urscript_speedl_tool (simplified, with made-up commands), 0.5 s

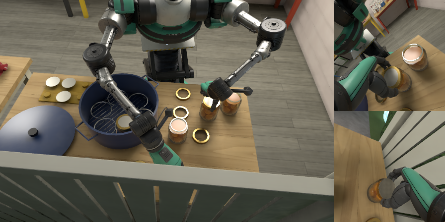R 26 755 302, -3 100 -3, 77 1 -64, 62, tips 14 7 124, 24 84 125, 6 84 125, -10 41 64, -21 40 58. L 204 754 607, -1 100 1, -2 1 -100, 67, tips 15 -6 124, 24 -88 125, 6 -87 125, -10 -43 56, -22 -41 51. Base. Camera 854, 2 81 59, 100 -2 0

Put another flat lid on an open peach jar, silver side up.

right: speedl(in_tool([0.000, 0.000, 0.000, 0.00, 0.00, 0.00]), a=5)
right: rq_move(65)
right: set_thumb([-0.002, -0.016, 0.000])
right: set_index([0.000, 0.017, 0.000])
right: set_middle([0.000, 0.015, 0.000])
right: set_ring([0.000, 0.000, 0.000])
right: set_little([0.000, 0.000, 0.000])
left: speedl(in_tool([0.000, 0.000, 0.000, 0.00, 0.00, 0.00]), a=5)
left: rq_move(121)
left: set_thumb([0.005, -0.040, -0.018])
left: set_index([-0.001, 0.025, -0.005])
left: set_middle([0.000, 0.021, -0.008])
left: set_ring([0.000, 0.000, -0.002])
left: set_little([-0.001, 0.000, -0.002])
set_base([0.000, 0.000, 0.000])
